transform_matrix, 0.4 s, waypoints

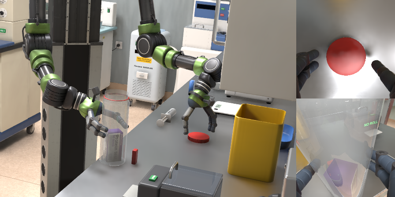R 634 -104 1017, 87 35 -35, 38 -93 0, 79, tips 0 -53 145, 12 42 146, -12 43 147. L 531 298 940, 17 1 -98, -1 -100 -1, 95, tips 0 56 146, 12 -55 147, -12 -57 147. Camera 2013 -704 1575, -85 44 -29, 44 89 8
right matrix: 0.323 0.376 0.869 0.634 0.135 -0.927 0.351 -0.104 0.937 0.004 -0.350 1.017; gripper: 0.079; thumb: 0.000 -0.053 0.145; index: 0.012 0.042 0.146; middle: -0.012 0.043 0.147
left matrix: 0.985 -0.008 0.173 0.531 -0.010 -1.000 0.011 0.298 0.172 -0.013 -0.985 0.940; gripper: 0.095; thumb: 0.000 0.056 0.146; index: 0.012 -0.055 0.147; middle: -0.012 -0.057 0.147

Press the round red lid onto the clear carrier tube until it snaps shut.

right matrix: 0.322 0.376 0.869 0.634 0.135 -0.926 0.351 -0.104 0.937 0.004 -0.349 1.017; gripper: 0.064; thumb: 0.000 -0.041 0.146; index: 0.012 0.032 0.146; middle: -0.012 0.034 0.146
left matrix: 0.985 -0.007 0.174 0.534 -0.010 -1.000 0.011 0.299 0.174 -0.013 -0.985 0.918; gripper: 0.079; thumb: 0.000 0.046 0.146; index: 0.012 -0.046 0.147; middle: -0.012 -0.047 0.147
